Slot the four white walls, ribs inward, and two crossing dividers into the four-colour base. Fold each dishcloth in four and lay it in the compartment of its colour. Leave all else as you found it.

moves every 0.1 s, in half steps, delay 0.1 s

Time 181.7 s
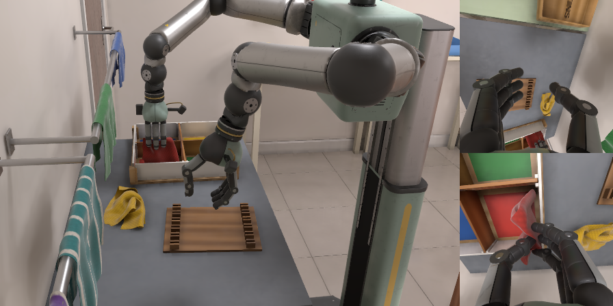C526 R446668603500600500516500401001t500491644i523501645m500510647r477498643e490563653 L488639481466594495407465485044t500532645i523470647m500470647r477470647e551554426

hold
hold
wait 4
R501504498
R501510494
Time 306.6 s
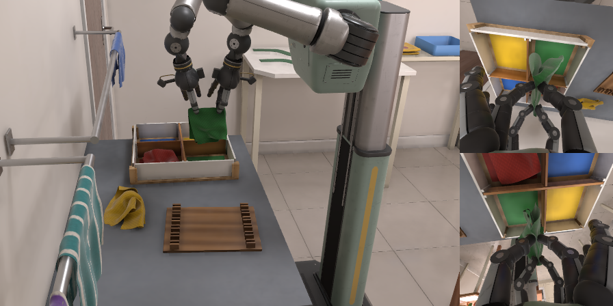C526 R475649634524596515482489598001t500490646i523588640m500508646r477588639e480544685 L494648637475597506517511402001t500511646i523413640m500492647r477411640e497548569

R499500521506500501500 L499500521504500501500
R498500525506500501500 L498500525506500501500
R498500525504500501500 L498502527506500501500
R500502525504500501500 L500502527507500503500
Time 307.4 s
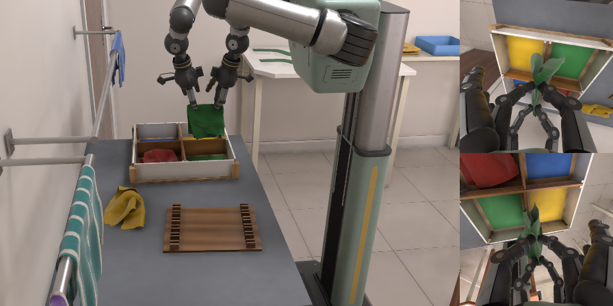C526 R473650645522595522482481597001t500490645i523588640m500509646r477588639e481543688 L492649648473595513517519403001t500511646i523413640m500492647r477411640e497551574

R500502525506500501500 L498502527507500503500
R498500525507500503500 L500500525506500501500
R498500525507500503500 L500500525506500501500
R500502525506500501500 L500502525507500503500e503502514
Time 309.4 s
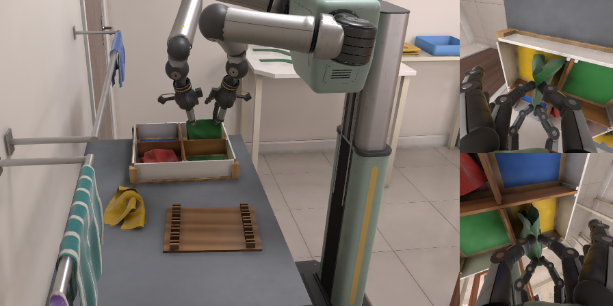C526 R472669655519591538483465592001t500490645i523588640m500509646r477588639e476555681 L491668658470591529517535408001t500511646i523413640m500492647r477411640e495566575

R508508471502500500500 L506508472502500500500
R508508471 L508508471e495502472
R506508472502500501500 L508508471502500500500e496500474
R506506474 L506506474e496504474
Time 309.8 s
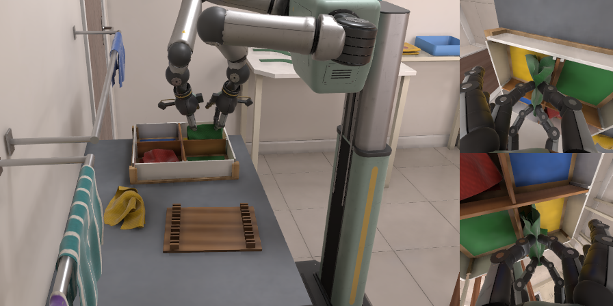C526 R473671649519590539484464592001t500490645i523588640m500509646r477588639e476557674 L492670652470591530517536408001t500511646i523413640m500492647r477411640e494567570

R508508471 L506508472502500501500e497504470
R508508471502500500500 L508510471e497506472
R506508472 L506510472502500500500e497504472
R506508474502500501500 L506510472
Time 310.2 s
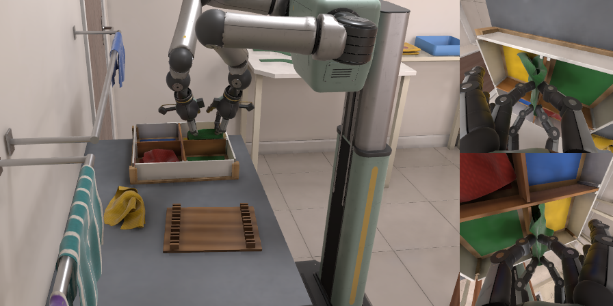C526 R474673643519590540484463591001t500490645i523588640m500509646r477588639e475560668 L493672646470590532516538409001t500511646i523413640m500492647r477411640e493568564

R506510474 L506508472502500501500
R506510472502500500500 L508508473
R506510472502500500500 L506510472502500500500
R506508474502500501500 L506510474502500500500
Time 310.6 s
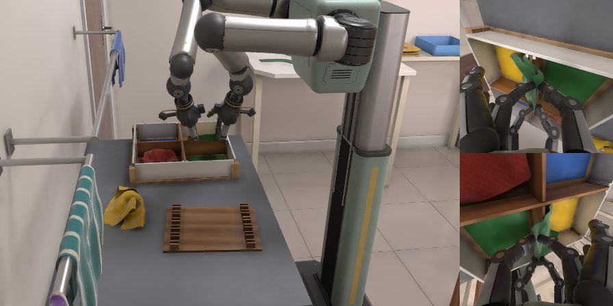C526 R475676638519589541484461591001t500490645i523588640m500509646r477588639e476563661 L493674641469589533516539409001t500511646i523413640m500492647r477411640e493569559

R506510474 L506510474502500501500
R506510474 L506510474
R506510474502500501500 L506510474502500500500
R509510475e509508461 L506510474
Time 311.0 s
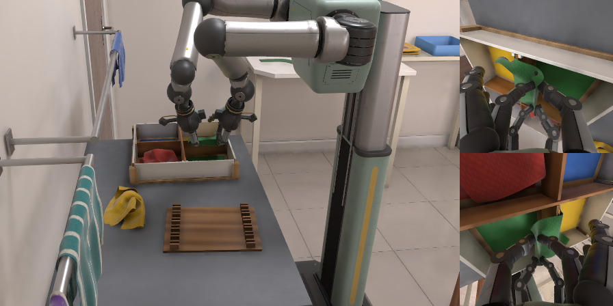C526 R475678632519589543484460590001t500490645i523588640m500509646r477588639e477566655 L494677635469589534516540410001t500511646i523413640m500492647r477411640e493571552

R506510474502500500500e511502458 L506510474502500500500
R504508474e514498456 L506508474502500501500
R506508474502500501500 L506508474502500501500
R506506474 L506506474
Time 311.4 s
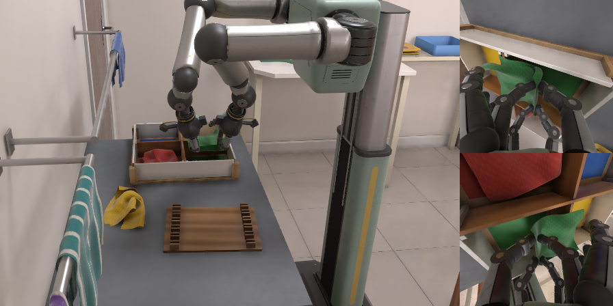C526 R476680626519588544484458590001t500490645i523588640m500509646r477588639e479566647 L495679629469588536516542410001t500511646i523413640m500492647r477411640e493573546

R508504473 L506504474e506500472
R506502474 L506504474e504498472
R505502478 L505502478e505498476
R504500483 L506500480e503498477
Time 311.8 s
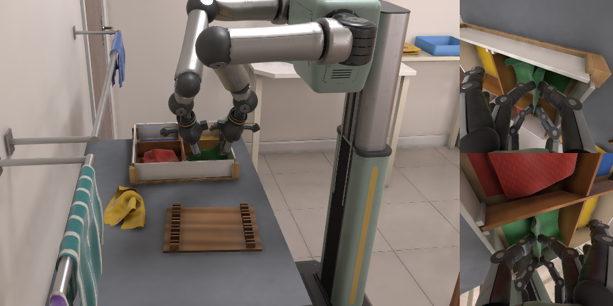C526 R478682619518588545484458589001t500490645i523588640m500509647r477588639e481568640 L496681623469588536516542411001t500511646i523413640m500492647r477411640e495573539

R505500486 L505500485e502498481
R504498491 L502500491
R503500497
hold
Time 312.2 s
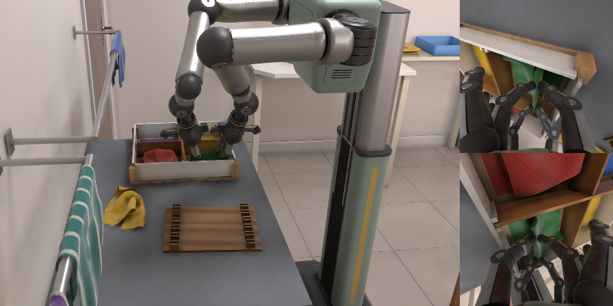C526 R478682617518588545484458589001t500490645i523588640m500509647r477588639e482569637 L497681620469588536516542411001t500511646i523413640m500492647r477411640e495573536

L502498501
hold
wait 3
L501498504
R501498504
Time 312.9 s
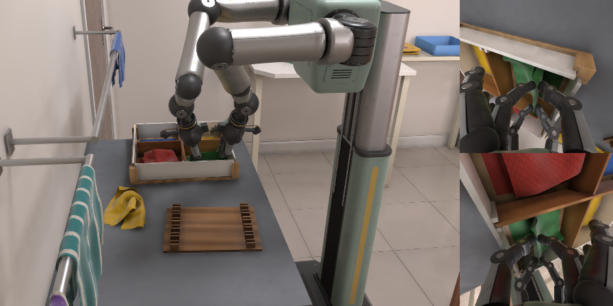C526 R478682617518588545484458589001t500490645i523588640m500509647r477588639e483569637 L497681620469588536516542411001t500511646i523413640m500492647r477411640e495573536

hold
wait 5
R502496500t500504498i500502499m500495498r500502499 L502496500t500495498i500498499m500506497r500499499
R503492497t500497499i500507495m500502499r500506496 L501492498t500502499i500492495m500498499r500493495
R503488497t500490499i500513491m500510500r500510494 L501488498t500509499i500488491m500490499r500489492
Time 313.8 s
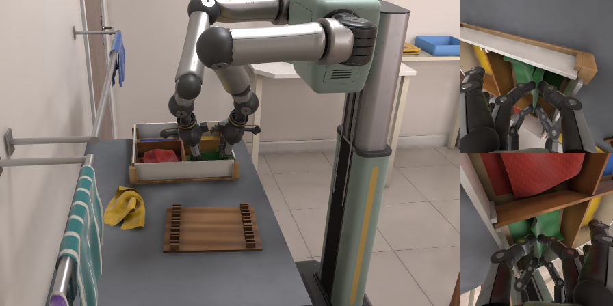C526 R478682617518588545484458589001t500490645i523588640m500509647r477588639e482569637 L497681620469588536516542411001t500511646i523413640m500492647r477411640e495573536

R503488497t500488500i500513491m500512501r500510493 L503488497t500512499i500488491m500487500r500488490
R503490497i500508494m500510501r500509493 L503490497i500491493
R503490497t500494500i500503497 L501492496
R501490498 L501492496
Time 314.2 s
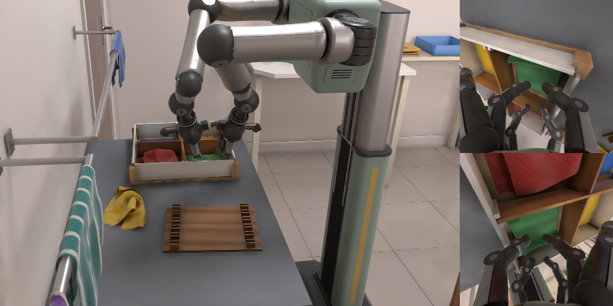C526 R478680616518588545484458589021t500480645i523602630m500519647r477598633e483568637 L497679619469588536516542411021t500520645i523399630m500481647r477400631e496571535

R501490498i500503497r500504496 L503490497r500499500
R503490497 L503490497r500500501
R503490497i500504496 L501490498r500500501
R502488500498500499500i500504496r500503498 L502488500498500499500
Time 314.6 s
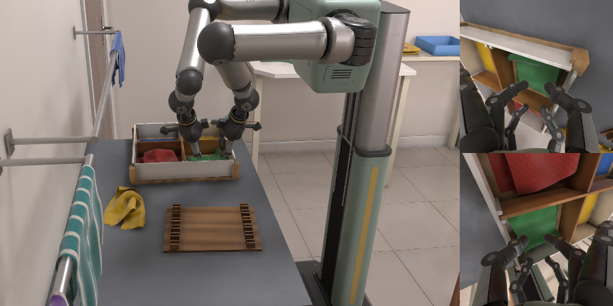C526 R478678615518588545484458589025t500478645i523600632m500521647r477600632e483566637 L497677618469588536516542411026t500522645i523397629m500479647r477397628e496569534

R499484502493500497500 L501484504494500499500
R495478505489500498500r500503497 L502478508491500498500r500499499e494466534
R494472508487500499500 L502474508487500497500
R494466510485502497500r500501499 L500466508483502498500
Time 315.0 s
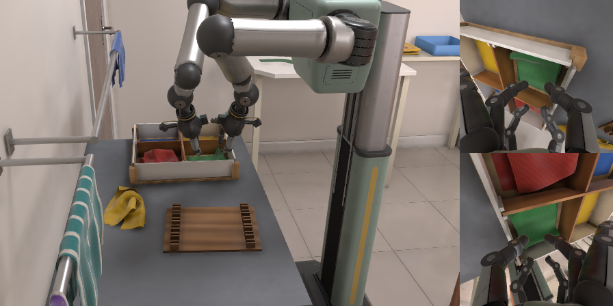C526 R478675614519589542484461591026t500477645i523600631m500521647r477601630e481563641 L497674618470589534516540410026t500523645i523397629m500479647r477399630e495565537

R492460508481502498500 L498460509481504496500
R488460511480504501500 L497462507481504496500
R483462514480508503500 L496464507480506494500
R481464517481510505500 L496464509480510492500
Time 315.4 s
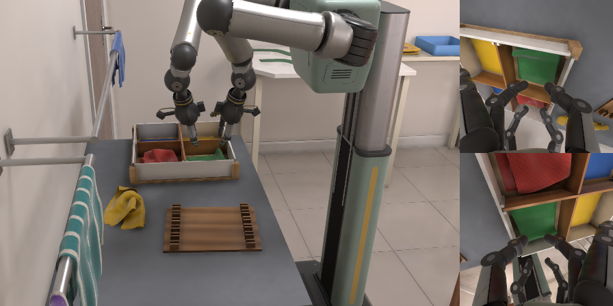C526 R475667616520594529485474595026t500477645i523600631m500521647r477603629e478556654 L497666619473594522515526405026t500523645i523397629m500479647r477399630e495554548

R482468519481510507500 L496468509482514492500
R480468521481512507500 L496468509482514492500
R480468519481512507500 L496470507484514492500
R483472516485510506500 L496474507484512494500
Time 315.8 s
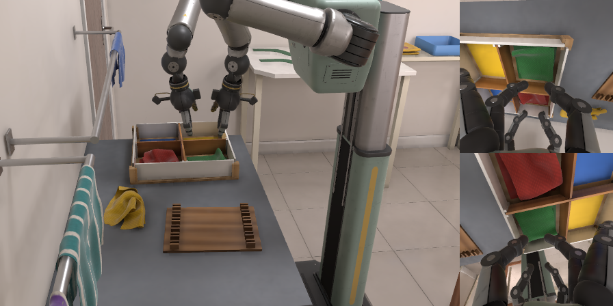C526 R471661619518597515492486599026t500477645i523600631m500521647r477603629e477551672 L495660620480597511508513401026t500523645i523397629m500479647r477399630e496546555

R487476513487508505500 L497478505486510495500e508476527
R490482509491506504500 L499482502491508496500
R495488505495504503500 L500488502495506497500
L500494500498502499500
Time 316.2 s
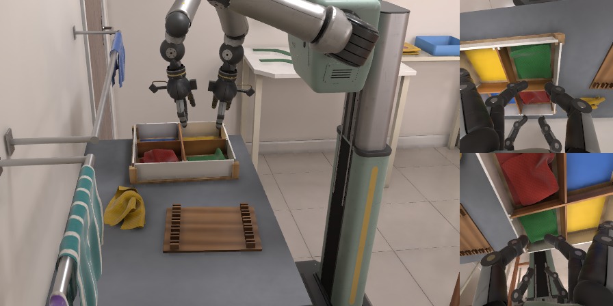C526 R467655623515599501500499600026t500477645i523600631m500521647r477603629e478549684 L494654622486599502499501400026t500523645i523397629m500479647r477399630e498541560

R502498500498502500500
L501498498
R502498500500500500500
hold
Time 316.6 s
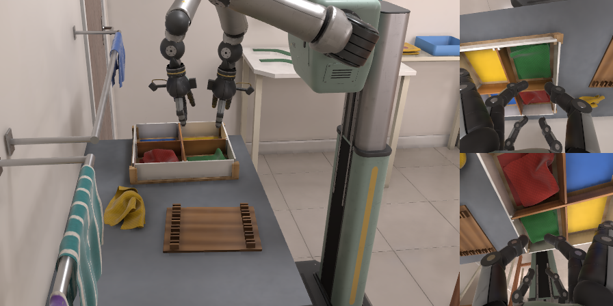C526 R466655623514599499502500600026t500477645i523600631m500521647r477603629e478549686 L494653622486599501498500400026t500523645i523397629m500479647r477399630e498541561

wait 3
L503500497
R503498497
hold
L501498498
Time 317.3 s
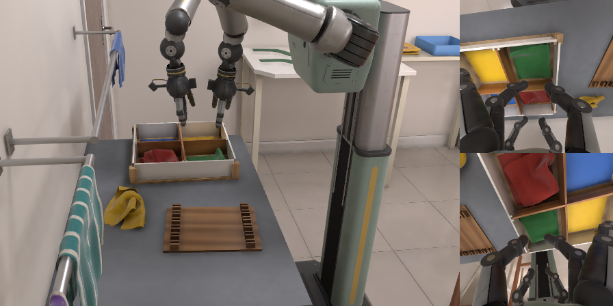C526 R466654623514599500502500600026t500477645i523600631m500521647r477603629e478549686 L494653622486599501498500400026t500523645i523397629m500479647r477399630e498541561

hold
hold
Lt500503501i500502501m500498500r500500499
Lt500515505i500508507m500485504r500506505
Lt500531505i500517512m500466504r500515511
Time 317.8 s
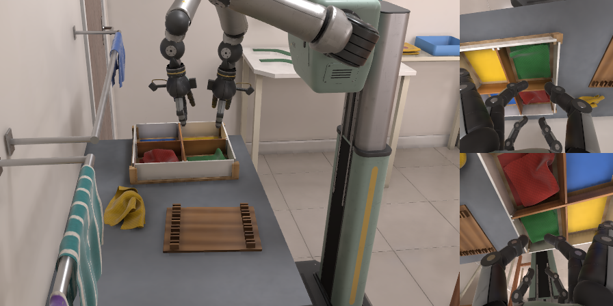C526 R466654623514599500502500600026t500477645i523600631m500521647r477603629e478549686 L494653622486599501498500400027t500523645i523398630m500479647r477399631e498541561

Lt500544501i500524515m500459501r500521513
Lt500541496i500522511m500462496r500518509
Li500513506
hold
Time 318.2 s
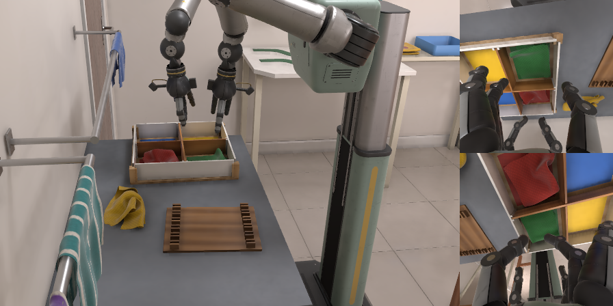C526 R466654623514599500502500600026t500477645i523600631m500521647r477603629e478549686 L494653622486599501498500400105t500561649i523420644m500438650r477421646e498541561

Lr500501500
hold
Rt500497501i500502498m500503501r500499501 Lr500501500
Rt500485505i500496504m500515504r500492507
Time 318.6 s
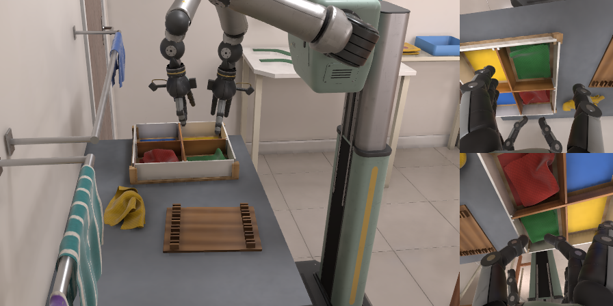C526 R466654623514599500502500600026t500477645i523600631m500521647r477603629e478549686 L494653622486599501498500400126t500574645i523425646m500427647r477425647e498541561

Rt500469505i500489508m500529504r500482513
Rt500456501i500482512m500544500r500477515
Rt500459496i500479511m500540496r500478511
Ri500484508m500526495
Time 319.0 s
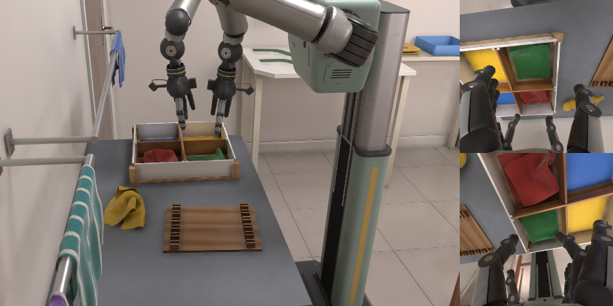C526 R466654623514599500502500600078t500452650i523590639m500548652r477588640e478549686 L494653622486599501498500400126t500576645i523426646m500427647r477426647e498541561

hold
hold
hold
R499492504500504502500t500501499i500496500m500497500r500495501 L500490498500504500500t500496500i500504500m500503500r500504500
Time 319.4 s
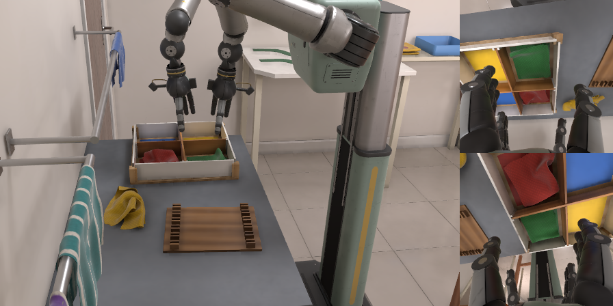C526 R466654623514599500502500600126t500426646i523575647m500573647r477574646e478549686 L494653622486599501498500400126t500576645i523426646m500427647r477426646e498541561

R496482511500508502500t500506500i500492500m500493500r500492501 L495482497498508500500t500493500i500507500m500506500r500507500
R494470518501512504500t500509500i500490500m500491500r500490501 L489472496498512499500t500490500i500510500m500509500r500510500
R493460524501516506500t500510500i500490500m500490500r500489500 L485464495498516499500t500489500i500510500m500510500r500510500
R490452529499522506500t500509499i500490499m500490499r500490499 L480454494498520499500t500491500i500510500m500510500r500510500
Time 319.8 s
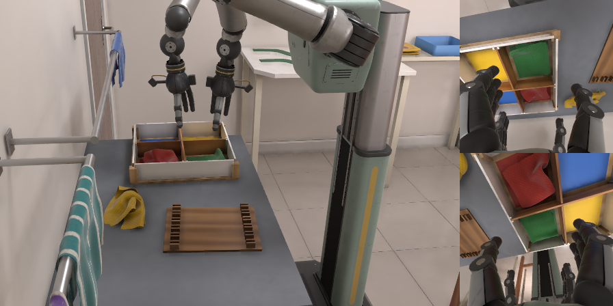C526 R465651625512599499507500600118t500431646i523566647m500567647r477566647e479547689 L493650621487599500493499400118t500569645i523433647m500433647r477434647e499538560

R487444534500524508500t500507499i500490499m500490499r500490499 L478448493497524497500t500492500i500511500m500510500r500511500
R486444536502524508500t500506499i500490499m500490499r500490499e523468536 L478446493497526497500t500494500i500511500m500510500r500511500
R486444536502526508500t500506500i500490500m500490500r500490500e524468531 L476444493497526497500t500494500i500511500m500510500r500511500e521464487
R486442536502526508500t500507500i500489500m500489500r500489500 L476444493497524497500t500493499i500511500m500510499r500511500e520464491
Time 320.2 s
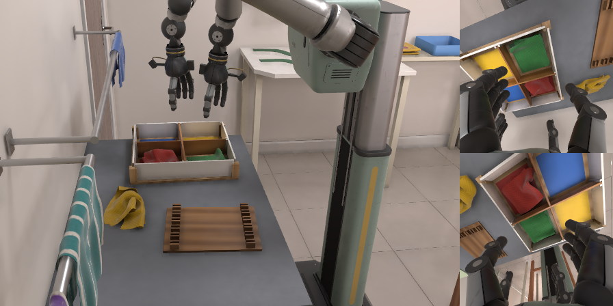C526 R462640633506600498525501597096t500440645i523554646m500554646r477553646e484541698 L488639620489599500475498403096t500559646i523446647m500446647r477447647e503532555

R486442536502524508500t500509500i500488500m500488500r500489500 L476446493498524499500t500493499i500512500m500510499r500512500e519468493
R486442536502524508500t500510500i500488500m500488500r500488500 L473444492496526499500t500492500i500512500m500510500r500512500
R487444534500526508500t500510499i500488500m500488500r500488500e532462521 L473444492496526499500t500491500i500512500m500511500r500512500
R485442532500526508500t500510499i500490500m500489500r500490500e533458519 L471442492496526499500t500490500i500510500m500512500r500505500
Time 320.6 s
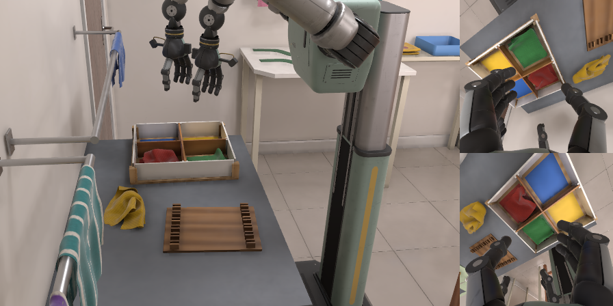C526 R458627641499600498543502590074t500449645i523540646m500541646r477540646e490535706 L482627619491600500457496410077t500552645i523460647m500457646r477460647e508524554

R483440531500526508500t500510500i500495500m500495500r500495500e527470518 L470440493496526499500t500490500i500505500m500505500r500505500
R482440527498528509500t500510500i500496500m500496500r500497500e526476516 L467442491494526501500t500490500i500504500m500505500r500504500
R479440525496528509500t500510500e531466511 L463440492493528506500t500490500m500503500
R481442523496528507500t500501500i500499500m500499500e529470508 L464442494493526506500t500499500m500501500r500501500
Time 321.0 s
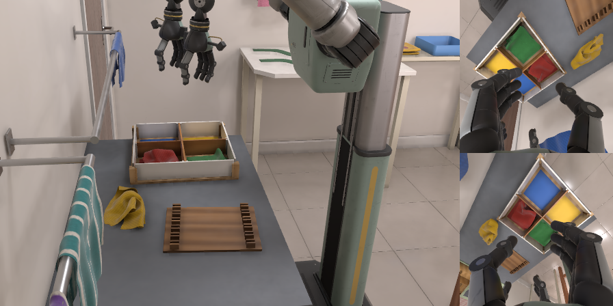C526 R453615648492600497560507579055t500459645i523532646m500532646r477531646e497527712 L474614617491600498439493421057t500541645i523468647m500467647r477468647e513517555

R481440517496528507500t500504500i500497500m500496500r500497500e522478507 L463444492493526506500t500497499i500503499m500504499r500503499
R479444515496526509500t500502500i500499500m500499500r500499500 L461444493494526508500t500498500i500501500m500502500r500501500
R479444513494526510500t500505500e521478503 L459444493494526510500t500495500m500501500
R480446513494526508500t500501500e526472498 L459446493494526510500t500495500i500499500
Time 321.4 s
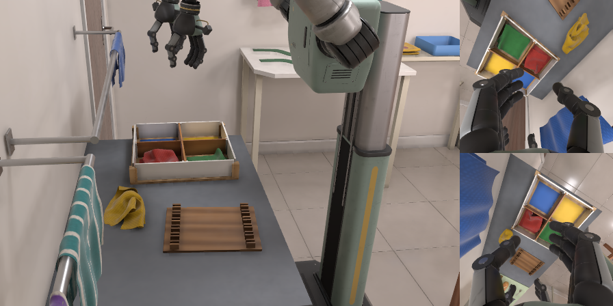C526 R449604652486599496574513566048t500464645i523530646m500529646r477530646e503522714 L467603616487599496426487434050t500537645i523471646m500470646r477470646e519510559

R480446513494526508500t500504500i500498500m500498500r500498500e520476497 L461444493494526510500t500497500i500501500m500501500r500501500
R481444515494526508500t500502500i500501500m500501500r500501500 L461442493494526510500i500499500m500500501r500500499
R481444515494526508500t500503500i500499500m500499500r500499500 L459442493494526508500t500498500m500499500r500499500
R478450511494526510500t500501500i500501500m500501500r500501500 L457448494494526508500i500499500m500499500r500499500
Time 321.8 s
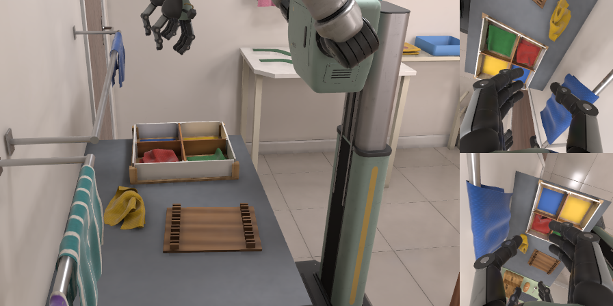C526 R443592656479598494584521549044t500467645i523529646m500529646r477529646e508516715 L457591615479598495416479451045t500533645i523471647m500470646r477470647e524505563

R472452511496526509500m500501500 L453450493494526510500t500499500
R465462508496522507500 L448462490494524510500
R460474503496520507500 L444474489496520507500
R451490499496516507500 L436490489496516507500
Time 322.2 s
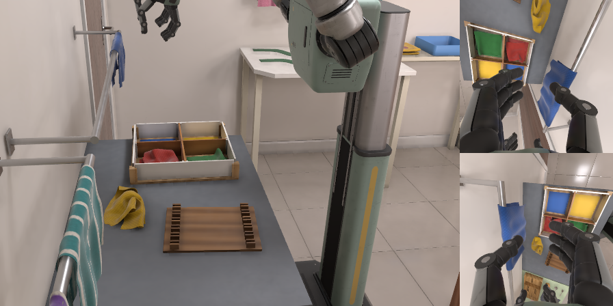C526 R436580659472596495591528529044t500468645i523529646m500529646r477529646e509515714 L445579614471596495409471471045t500532645i523470647m500470647r477470647e526504567

R444504497496512507500 L434504489496512507500
R443516495497510505500 L436514491497508505500e460542522
R445518493497508505500 L440518492497506505500e455550519
R451518491 L450518489497506505500e459548518
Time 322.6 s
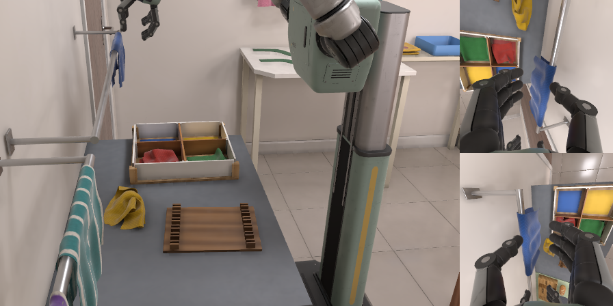C526 R423581659467594495593533519044t500468645i523530646m500530646r477529646e504516709 L431579612467594495407467481045t500532645i523470647m500470647r477470647e520510573

R461514491499504504500 L461514491e467544518
R474508494 L471508492499502504500e475536516
R485504495499502502500 L483504496e481528515
R495502497 L493502497
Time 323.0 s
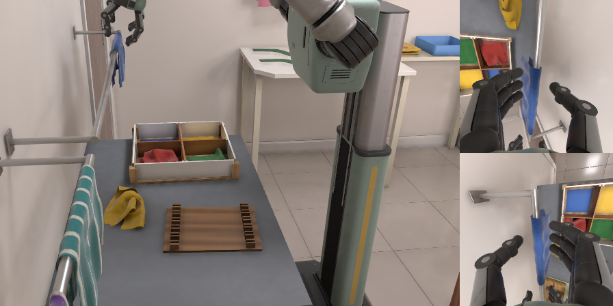C526 R414585657466594495592535516044t500468645i523530646m500530646r477529646e500519704 L421583610466594495408465485045t500532645i523470647m500470647r477470647e514518576

hold
hold
L505498497500502500500
hold
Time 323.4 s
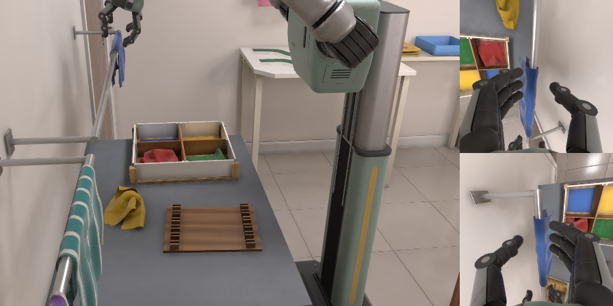C526 R412585657465594494592535515044t500468645i523530646m500530646r477529646e499519704 L419584610465593494408464485045t500532645i523470647m500470647r477470647e513520576

hold
R502498500
hold
hold
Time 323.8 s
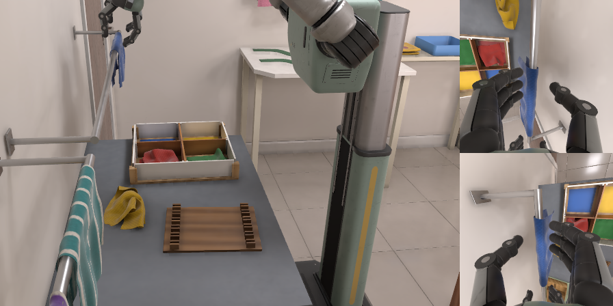C526 R412585657465593494592536515044t500468645i523530646m500530646r477529646e499519704 L419584610465593495408464486045t500532645i523470647m500470647r477470647e513520576

hold
R505498497
L505498497
R503496497
R503496497
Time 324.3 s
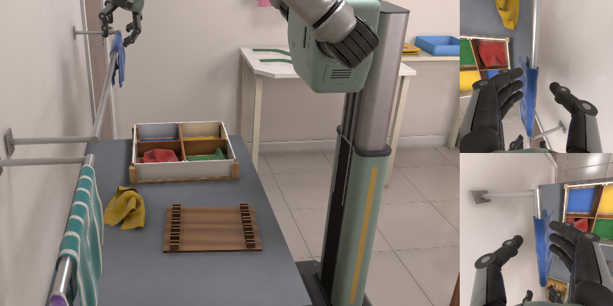C526 R412585657465593494592535515044t500468645i523530646m500530646r477529646e499519704 L419583610465593495408464486045t500532645i523470647m500470647r477470647e513520576

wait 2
R503500497 L503500497
R504502499 L505504497
R504506499 L505506497500500502500
R502508500500500502500 L504508499
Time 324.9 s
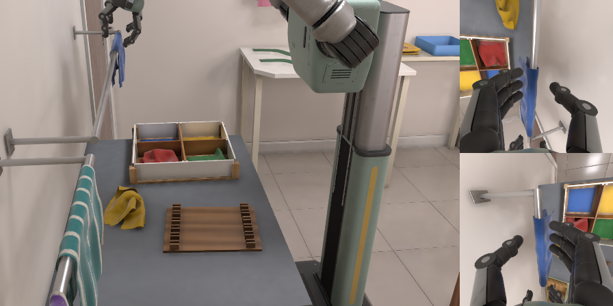C526 R412586657465593494592535515044t500468645i523530646m500530646r477529646e499519704 L419584610465593495408464486045t500532645i523470647m500470647r477470647e513520576

R501508498 L504510501500500502500
R504510499 L504510501
R504510499 L506508499500498502500
R502508500499500502500 L506510499499500502500
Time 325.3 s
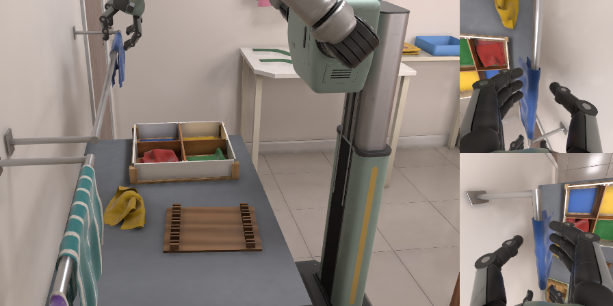C526 R412588657464593495592536515044t500468645i523530646m500530646r477529646e499520705 L419586610463593495408463486045t500532645i523470647m500470647r477470647e512520574

R501508498 L503510497499500502500
R503510497 L503508497
R503510497 L503510497
R502510500 L503510497
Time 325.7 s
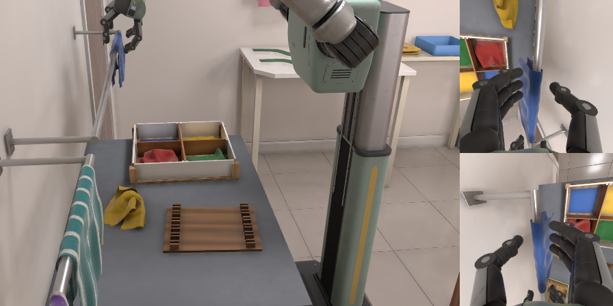C526 R412590657463593494592537515044t500468645i523530646m500530646r477529646e498521707 L419588610462592494409462486045t500532645i523470647m500470647r477470647e512520573

R500508500e496500493 L501510498
R500508498 L500510498
R499506496 L500508498
R500510498 L500508498501500498500
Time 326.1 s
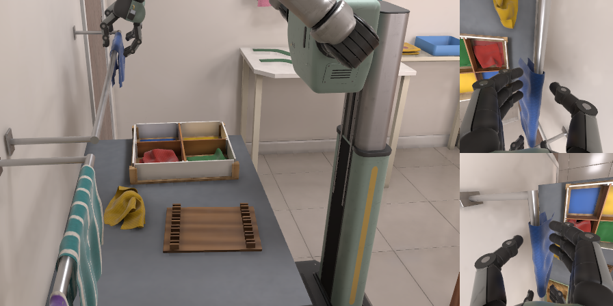C526 R411593657463593494592537515044t500468645i523530646m500530646r477529646e498522707 L419591610462592494409462485045t500532645i523470647m500470647r477470647e511521573

R500508498501500498500 L500508498e485522506
R498508499 L499508496e484524504
R499506496 L499508496500500498500e492518508
R501506496 L501506496e492514510
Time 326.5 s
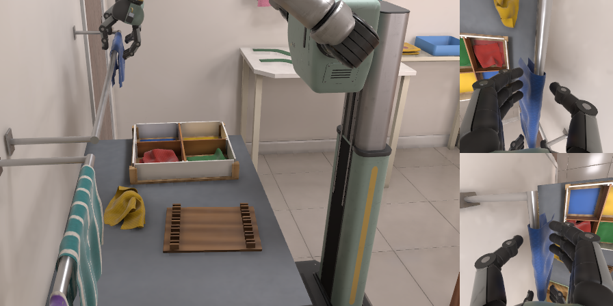C526 R410595658465593495592536515044t500468645i523530646m500530646r477529646e497523705 L418593610464593494408463485045t500532645i523470647m500470647r477470647e509524573

hold
R504500499
hold
hold
